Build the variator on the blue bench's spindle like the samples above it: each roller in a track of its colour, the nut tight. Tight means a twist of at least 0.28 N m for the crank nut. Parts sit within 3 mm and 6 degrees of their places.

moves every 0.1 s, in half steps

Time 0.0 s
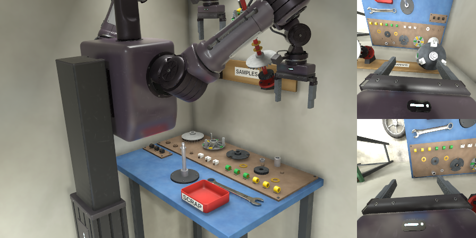C518 R589579520500600500439500579110e557497453 L532533604500600500439500579110e459476580

R497498500 L494500500
B496498502
B486493506
L494498497 B473487511
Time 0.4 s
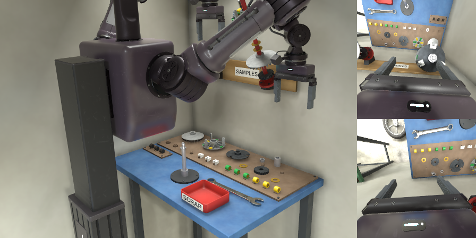C518 R588579519499600499438500578110e556497451 L530534603499600499438500578110e457476577

B461481516
B453477520
B448475522
B448474522
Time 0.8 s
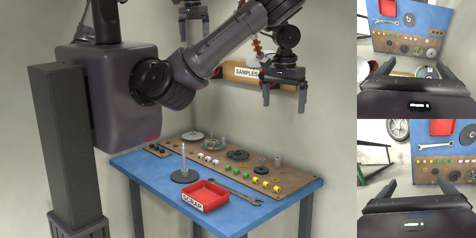C518 R575578504500600500433500574110e549497437 L512533584500600500433500574110e443476558

B451476520
B459480518
B469485514
B482491508
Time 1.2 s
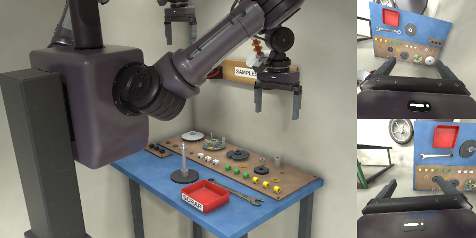C518 R568579494500600500429500571110e544497425 L501533570500600500429500571110e433476539

hold
hold
hold
hold
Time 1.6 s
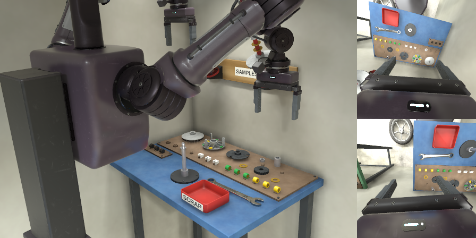C518 R568579495500600499429500571110e544497424 L501534572499600500429500571110e432476537

hold
hold
hold
hold
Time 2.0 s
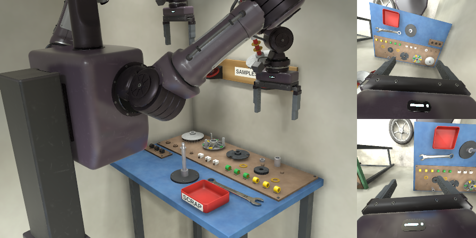C518 R567579493500600500429500571110e544497423 L500533570500600500429500571110e431476537

hold
hold
hold
R497496494
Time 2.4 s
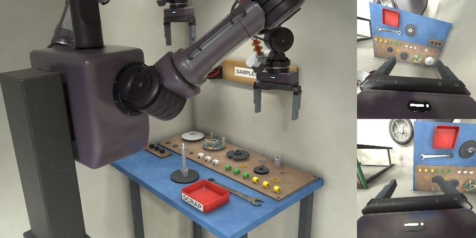C518 R568579494500600500429500571110e544497423 L501534571500600500429500571110e431476537

R500494489501500499500
R506494486
R513494482503500500500
R517492475504500499500
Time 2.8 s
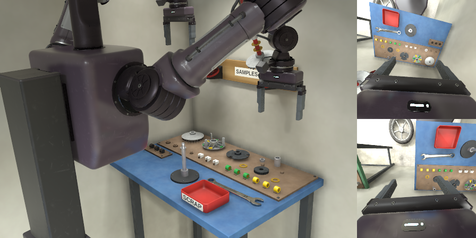C518 R570578491500600502429499571110e544498420 L500533571500600500429500571110e431476537

R520492469506498497500e493502470
R520490463507498499500e492502466
R520492458508498500500e493510462
R520494455508498500500e493516456
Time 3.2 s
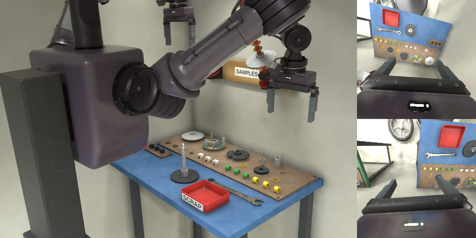C518 R575577482500600508428495569110e542499411 L500533571500600500429500571110e431476537

R520498452508496500500e494520453
R518504452510494502500e492522452
R513510453513492502500e492530449
R506514458514490503500e494538448
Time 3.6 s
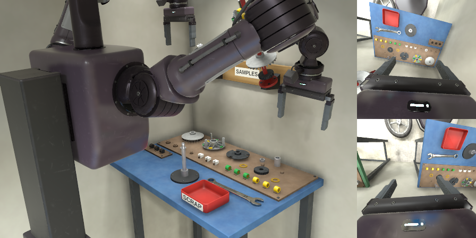C518 R580578472498599517425488565110e540505399 L501533571500600500429500571110e431476537

R499520462516486504500e494546450
R493526470517484503500e495552455
R489532480518484504500e496556459
R483536491518484504500e499558467
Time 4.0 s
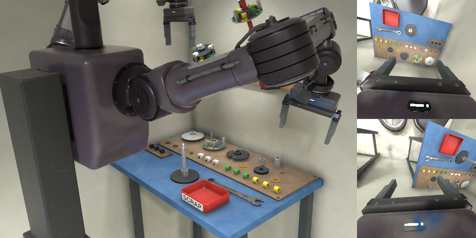C518 R579585466492595530418477553110e538517387 L501533571500600500429500571110e431476537

R479538504518482504500e503562475
R473538515520480506500e506560483
R466538528521478505500e507562490
R458536540523474503500e510566496
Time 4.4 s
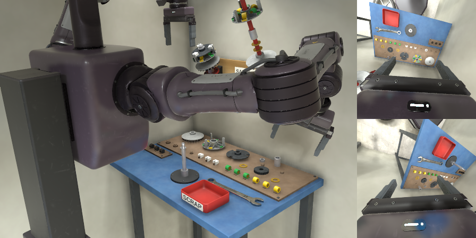C518 R573594472483589542412466534110e539531383 L501533571500600500429500571110e431476537

R450534552523468503500e520572509
R441530563521464502500e522576520
R435524574523462500500e528574531
R431516581523458497500e529564541
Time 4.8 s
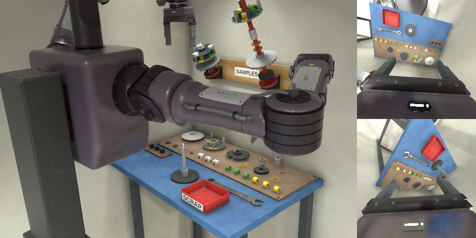C518 R561600486468581550407462502110e543546386 L501533571500600500429500571110e431476537

R425510584523456495500e533552551
R420502584523454492500e535542558
R414498581520450489500e536534568
R413494577519448485500e536520574
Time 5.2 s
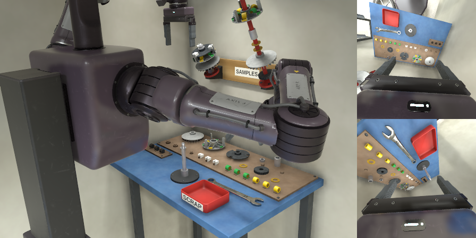C518 R543601505455576548412472463110e551555399 L500533571500600500429500571110e431476537

R414492570517448483500e533508577
R414492561516448482500e530500580
R416494551514448480500e529488584
R422496540512448478500e524476582
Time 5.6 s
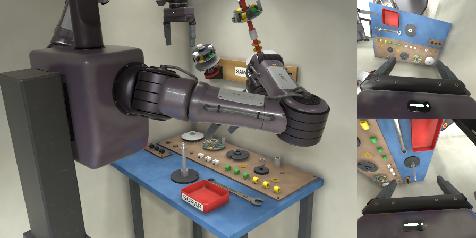C518 R525600517449578537431489428110e557555416 L501533571500600500429500571110e431476537

R429498530509450475500e519468579
R437502522507452473500e515462578
R446504513506454472500e510452571
R456508507505456473500e506450564
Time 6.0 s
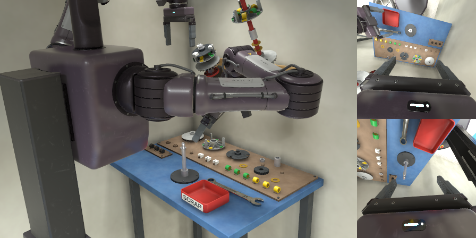C518 R513601522455586523461505408110e561546432 L500534571500600500429500571110e431476537

R467510501503458472500e499448559
R479510498500460472500e495444558
R489512494498464472500e491444554 L496500499
R497512491498468472500e487444547
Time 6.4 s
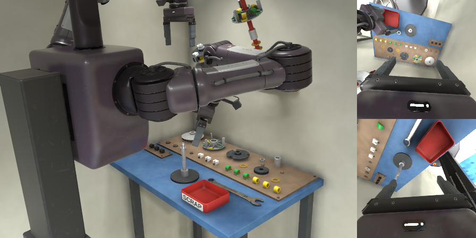C518 R510604521469594512491510401110e560534444 L500533571500600500429500571110e431476537

R504510490499470473500e484446538
R510508487497474475500e483452534
R513506487495478477500e483456531
R517506489495480480500e481458527
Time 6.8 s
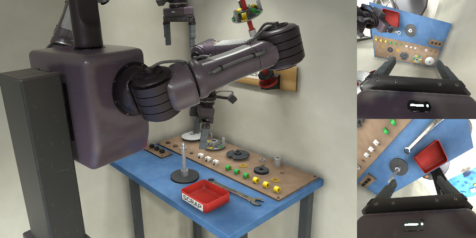C518 R512606519485599504513506401110e556523451 L500533571500600500429500571110e431476537

R519504490496482482500e481460521
R517502492497486483500e484468518
R514500492497488486500e487476515
R511500492497492489500e489482511
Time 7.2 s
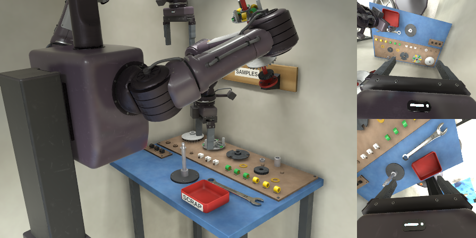C518 R517606517497600501524502403110e553516454 L500533571500600500429500571110e431476537

R509498494497494491500e490486510
R506498497e493490507
R501498499500498497500e499498504
Re500502503
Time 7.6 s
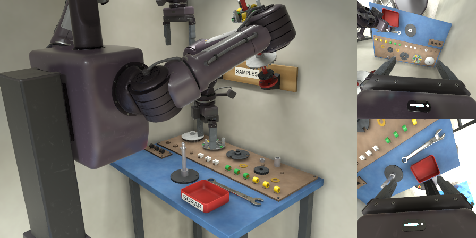C518 R518606517500600500526500403110e551513455 L500533571500600500429500571110e431476537

hold
hold
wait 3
R496498496
hold
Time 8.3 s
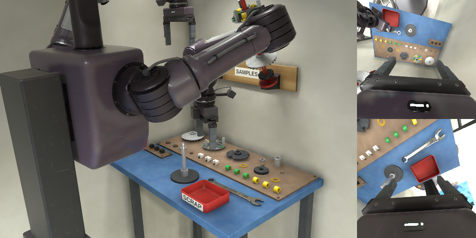C518 R518606517500600500526500403110e551513455 L500533571500600500429500571110e432476537

hold
R501502501500498500462 L497504500500504500460
R517518512503484494500 L503528509503524497460e481502527
R535538524507470487500 L511558517506548494460e468508551
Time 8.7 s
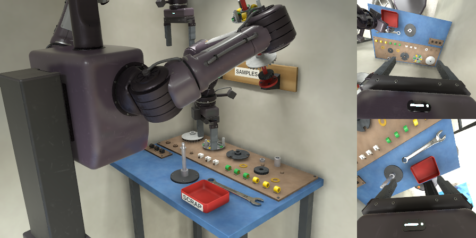C518 R519608517502600501531501405110e551514456 L501536572500600501435499576110e429476539

R553554537510458482500 L518586527509570492500e474522570
R567564546512452478500 L524604533511586492460e485540585
R576566549512454475500 L528610534514592492460e495552586
R580562548510460473500 L528610534516592493465e503558581
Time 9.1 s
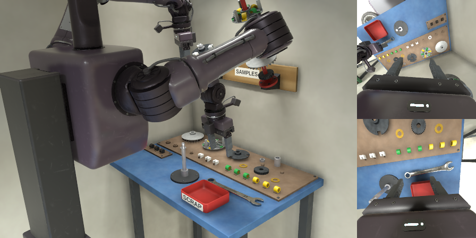C518 R533621527515598511560500420072e551518460 L506557579508600506490494599065e425484556

R583556548510472476500 L525608534518592496500e510564574
R586550548512482478500e510550513 L522606534523592497500e513568565
R590542549516496479500e513556507 L521606541523592500500e515572558
R591534548517508483500 L518604550524592502500e515572553
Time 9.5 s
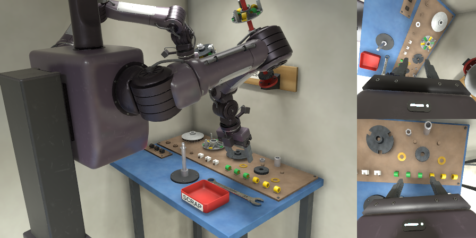C518 R552633538529593522571495429072e553527464 L512581587516598513556480580044e427498570

R584526543519514488500e508550503 L513600560524590505500e511572545
R572526536517514492500e508554500 L508594565525588506500e509576541
R556536526514512495500 L502588574525586506500e508576537
R541540522511510494500 L498582581524584507500e507572530
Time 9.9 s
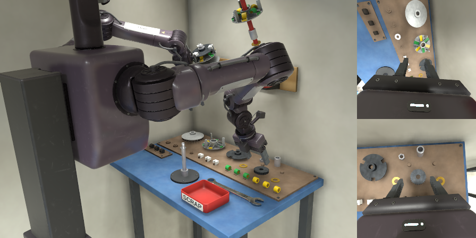C518 R569640546537588529563499423072e554536465 L515603602522596517594474524044e427513580

R521526510 L493578588524580510500e510564521
L490572593522576512500e517560514
L489566595522574512500e517564512
L488564593522572512500e520572509
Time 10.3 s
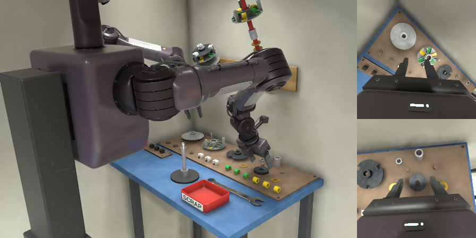C518 R571644548539587530562500421072e554539466 L513620622525595519592483464044e429527584

L488558588521566510500e525570503
R499500499 L491554576518558510500e533562496
L494554559515548507500e538560491
L494552545511536506500e541560485
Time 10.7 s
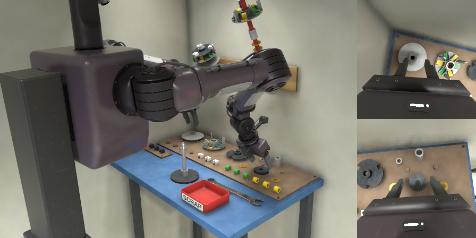C518 R571644548539587530562500421072e554539466 L511633639526594520568497427044e434540584

L497532523508520503500e530540488
hold
L497494497
hold
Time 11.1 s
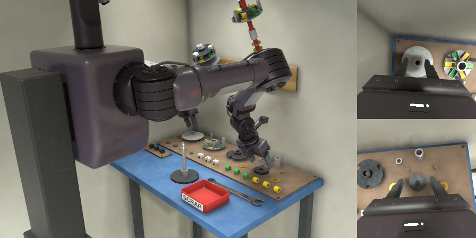C518 R571644548539587530562500421072e554539466 L511638643527594521561501421044e436544583

hold
hold
L497498494
R500498497 L497496491
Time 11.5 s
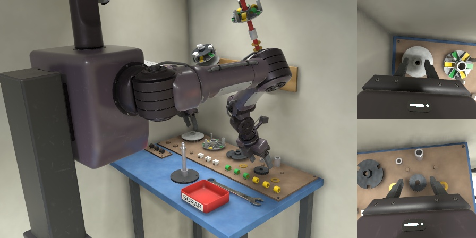C518 R571644548539587530562500421072e554539466 L511638643527594521561500421044e436544583

R500498497
R500498497
hold
hold
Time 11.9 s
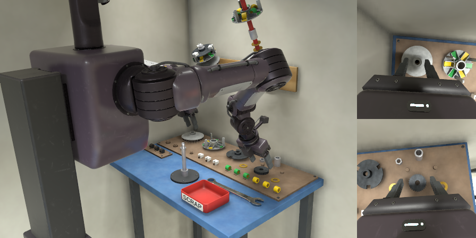C518 R572644548539587530561500421072e554539466 L511637642527594522561500421044e435544583

R500512497
R501526496
R499530496
R500524497e499528504
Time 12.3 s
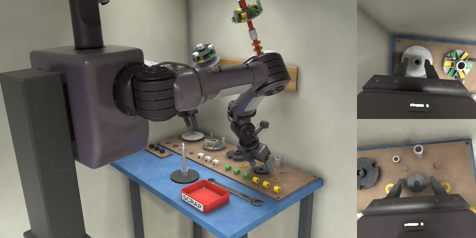C518 R572649548539587530562500421072e553542467 L511637642527594521561500421044e435544583

R500518497e500528500
R500510497e500526497
R499510496e496520504
R499510496500500500460
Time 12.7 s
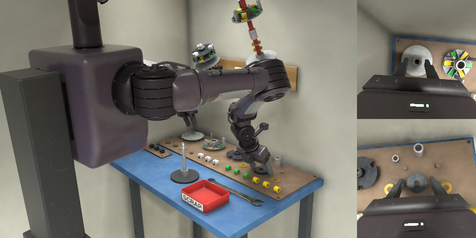C518 R572650548540586531562500421072e554546465 L511637642527594522561500421044e436544583

R499512496499500501460
R499512496499500501460
hold
R501512496499500501460
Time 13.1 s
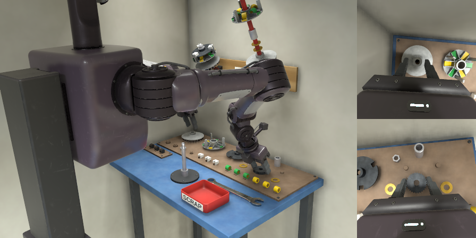C518 R571650548540586531561500421054e554546465 L510637642527594522561500421044e436544583

R503512494499500501490
R503512494499500501490
R503512494499500501490
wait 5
R503498494
R497482494
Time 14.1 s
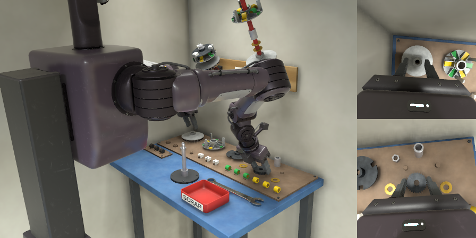C518 R572650548539587530561500421054e554546465 L511638642527594521561500421044e436544583

R480448497
R453418498
R425414498
R404428499
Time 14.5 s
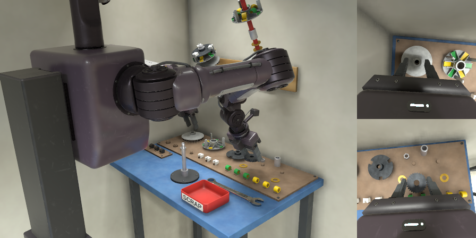C518 R560635548539587531561500421054e555539464 L511637642527594522561500421044e435543583

R395436502e481470535
R394436503e475466541
R392436501e471468545
R390436499e460458553
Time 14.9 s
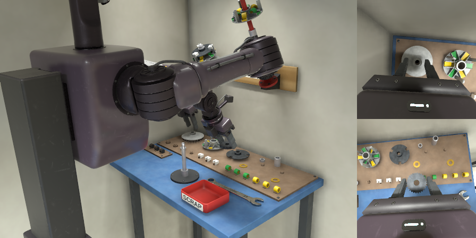C518 R537621549539587531561500421054e550532471 L511637642527594521561500421044e436544583

R385442500e438428563
R383452500e416410568
R381470499e406422567
R385488497e406450561
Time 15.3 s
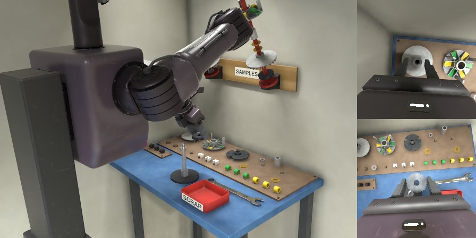C518 R512613549540587530561500421054e533515485 L510637642527594521561500421044e436544583

R407506496e420476550
R435518496e446500536
R469514497
R492504497
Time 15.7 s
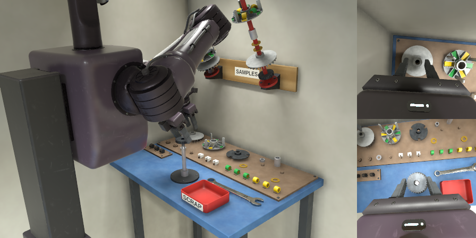C518 R500616549540587530561500421054e521512493 L511637642527594521561500421044e436544583

hold
hold
R497496497
hold
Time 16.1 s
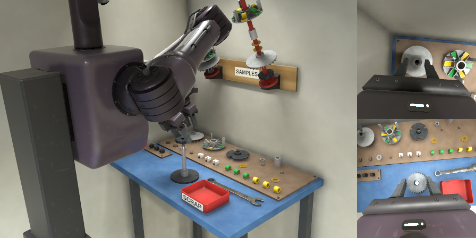C518 R500616549539587530561500421054e521512493 L511637642527594521561500421044e436544583

R499498496
R499502496
R499508496
R499514496
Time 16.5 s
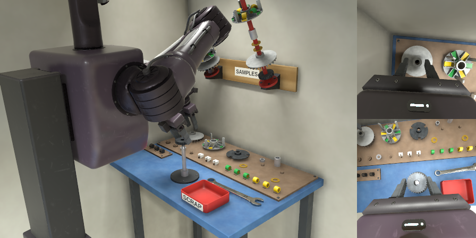C518 R499617549539587530561500421054e521513494 L511637642527594521561500421044e436544583

R499518496
R499524496
R500528497
R500528497
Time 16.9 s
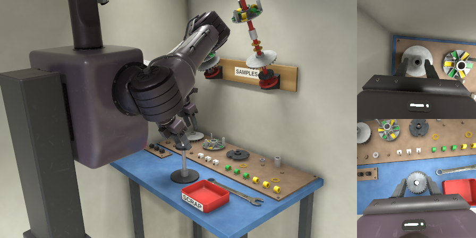C518 R500623549540587530561499421054e520516496 L511637642527594521561500421044e436544583

R499538496
R497558497
R497572497e508568517
R499574499e518590513
